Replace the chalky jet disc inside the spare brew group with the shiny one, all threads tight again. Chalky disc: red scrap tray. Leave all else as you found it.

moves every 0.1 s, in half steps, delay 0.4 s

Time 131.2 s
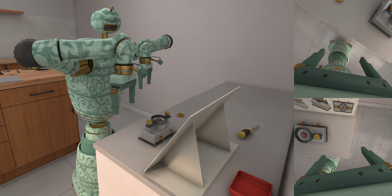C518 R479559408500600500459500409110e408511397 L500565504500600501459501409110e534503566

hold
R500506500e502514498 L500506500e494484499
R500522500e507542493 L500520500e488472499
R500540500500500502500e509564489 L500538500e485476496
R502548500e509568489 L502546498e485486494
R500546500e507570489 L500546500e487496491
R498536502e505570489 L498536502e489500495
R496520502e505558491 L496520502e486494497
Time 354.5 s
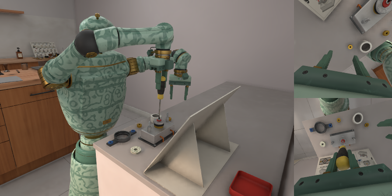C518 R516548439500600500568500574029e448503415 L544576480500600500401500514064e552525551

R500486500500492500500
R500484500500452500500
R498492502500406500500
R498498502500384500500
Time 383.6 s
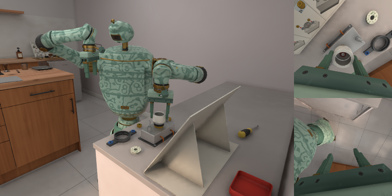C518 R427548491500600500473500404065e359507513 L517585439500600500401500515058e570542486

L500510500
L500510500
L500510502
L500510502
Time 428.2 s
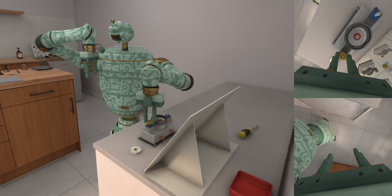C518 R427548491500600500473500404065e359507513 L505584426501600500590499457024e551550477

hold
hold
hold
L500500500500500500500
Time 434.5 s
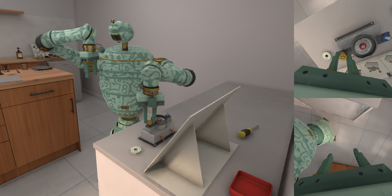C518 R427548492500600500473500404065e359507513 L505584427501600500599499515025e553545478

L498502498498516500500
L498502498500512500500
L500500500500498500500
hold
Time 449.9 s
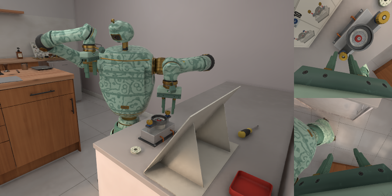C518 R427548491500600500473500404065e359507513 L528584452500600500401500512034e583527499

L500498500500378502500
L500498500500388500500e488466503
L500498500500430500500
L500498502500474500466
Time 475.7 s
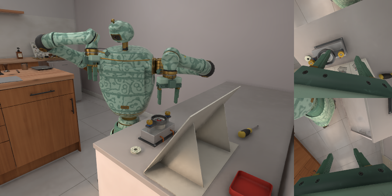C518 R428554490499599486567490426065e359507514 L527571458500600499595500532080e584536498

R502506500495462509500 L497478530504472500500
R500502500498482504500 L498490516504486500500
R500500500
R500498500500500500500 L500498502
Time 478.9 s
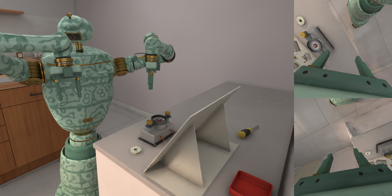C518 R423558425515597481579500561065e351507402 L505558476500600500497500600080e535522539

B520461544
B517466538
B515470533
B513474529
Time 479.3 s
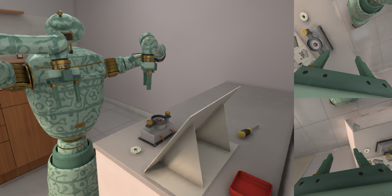C518 R428558410518597483568500573065e361507375 L501558474500600500481500598080e520522541

B510480523
B507485517
B505490511
B502495505
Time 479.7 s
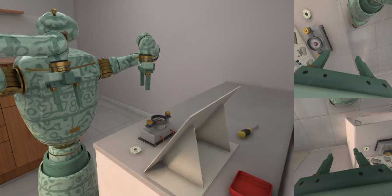C518 R432558401519597485560500580065e371507358 L498558472500600500470500596080e509522541

B501496505
B501491511
B502484520
B503477529
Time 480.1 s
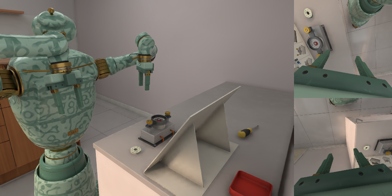C518 R435558397520597486556500583065e376507350 L497558471500600500466500594080e504522541

B505469538
B506463547
B507457556
B508451562
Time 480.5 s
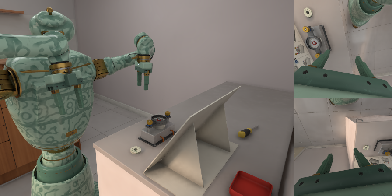C518 R436558395521597487553500585065e379507347 L495558472500600500462500592080e500522541

B509445569
B510442574
B511440577
B512437581
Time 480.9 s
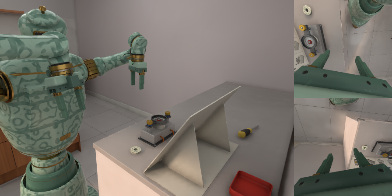C518 R440558390522597490540500592065e389507335 L487558475500600500449500586080e484522544

B512435582
B512434583
B512435582
B512437581
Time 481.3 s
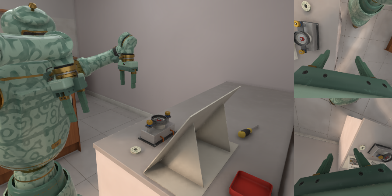C518 R447558383524597495518500598065e410507318 L475558477500600500431500572080e457522543

B512438579
B511442574
B510445569
B508450563
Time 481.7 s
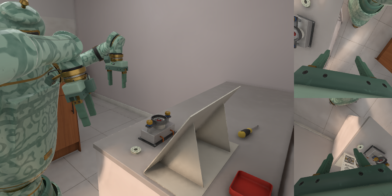C518 R457558378524597501494500600065e436507306 L461558475500600500416500554080e428522535

B507455558
B506462548
B505467541
B504474533
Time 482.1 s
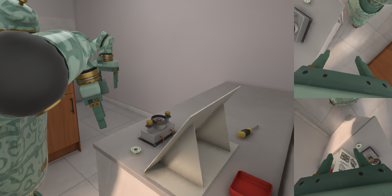C518 R467558375523597507472500596065e463507300 L450558471500600500406500534080e404522522

B503482523
B501490513
hold
hold
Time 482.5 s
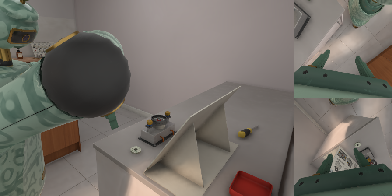C518 R473558374522597510459500591065e481507300 L443558467500600500402500521080e389522510

hold
hold
hold
hold
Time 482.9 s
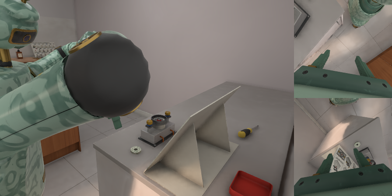C518 R474558375522597511456500590065e486507301 L441558466500600500402500517080e385522507

R506512515
R514530535
R524548556
R531558569
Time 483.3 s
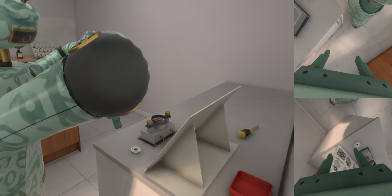C518 R474558375522597511456500590065e486507301 L441558466500600500402500518080e385522507

R532562575
R532566575502498498500
R531570569
R531574561
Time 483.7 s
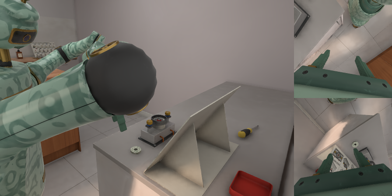C518 R478565383522597510456500590065e489509308 L441558466500600500402500518080e385522507

R525572546
R519568532
R512552519
R507534511
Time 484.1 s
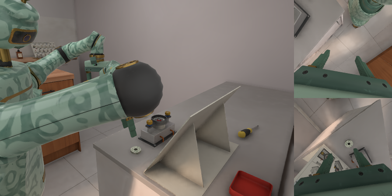C518 R485580399522597510456500590065e493517323 L441558466500600500402500518080e385522507

R504518504
hold
hold
R498498500
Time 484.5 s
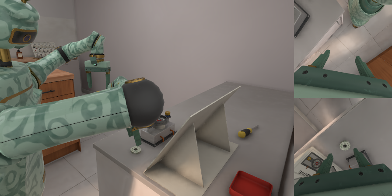C518 R489593405522597511456500590065e495526330 L441558466500600500402500518080e385522507

hold
hold
hold
R500514504
R501528510
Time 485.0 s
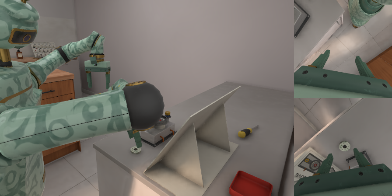C518 R489594406522597511456500590065e495527331 L441558466500600500402500518080e385522507

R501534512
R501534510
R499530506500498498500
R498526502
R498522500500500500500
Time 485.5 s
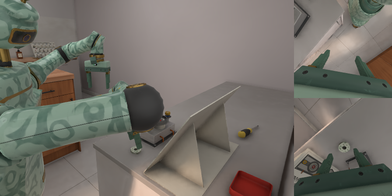C518 R490597407522597511456500590065e495529332 L441558466500600500402500518080e385522507

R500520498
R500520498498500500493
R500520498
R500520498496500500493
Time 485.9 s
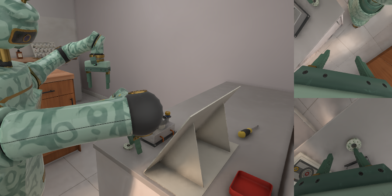C518 R490604408522597511455500589065e495533335 L441558466500600500402500518080e385522507

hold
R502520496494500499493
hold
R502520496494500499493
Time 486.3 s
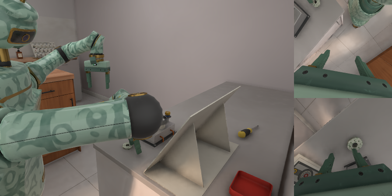C518 R490604409522597513455498589057e495534334 L441558466500600500402500518080e385522507

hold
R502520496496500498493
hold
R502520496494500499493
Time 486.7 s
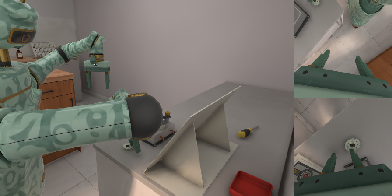C518 R489604409522597513455498589043e495534334 L441558466500600500402500518080e385522507

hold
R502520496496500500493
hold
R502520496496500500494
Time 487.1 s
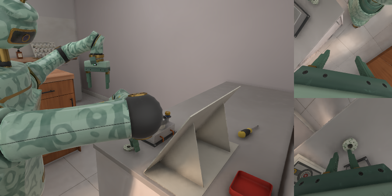C518 R489604409522597513455498589029e495534334 L441558466500600500402500518080e385522507

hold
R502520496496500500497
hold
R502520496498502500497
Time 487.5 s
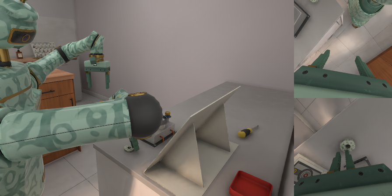C518 R490604409522597513455499589015e495534334 L441558466500600500402500518080e385522507

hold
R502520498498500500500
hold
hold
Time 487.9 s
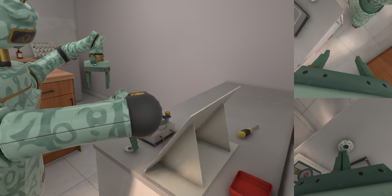C518 R490604409522597512455499589002e495534334 L441558466500600500402500518080e385522507

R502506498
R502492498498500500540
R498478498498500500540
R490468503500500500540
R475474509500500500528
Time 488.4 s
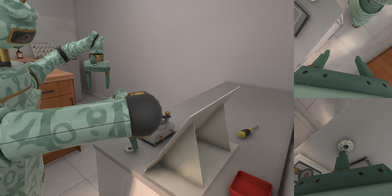C518 R490604409523597512455500589000e495533334 L441558466500600500402500518080e385522507

R467486512
R471492511
R479494508
R488496503
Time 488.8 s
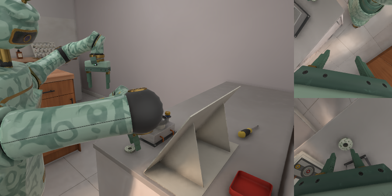C518 R489600409522597511455500589046e495531335 L441558466500600500402500518080e385522507

hold
hold
hold
hold
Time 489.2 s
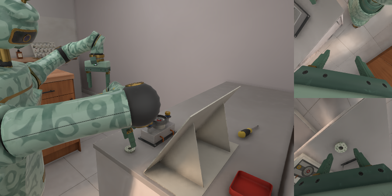C518 R483598411522597511455500589065e494529338 L441558466500600500402500518080e385522507

hold
hold
R500502500
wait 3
R503512494
R505524489
R505530489
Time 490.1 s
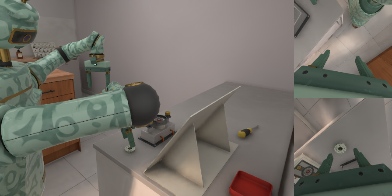C518 R483598411522597511455500589065e494529339 L441558466500600500402500518080e385522507

R503528494
R500524498
R500520498
R500512498
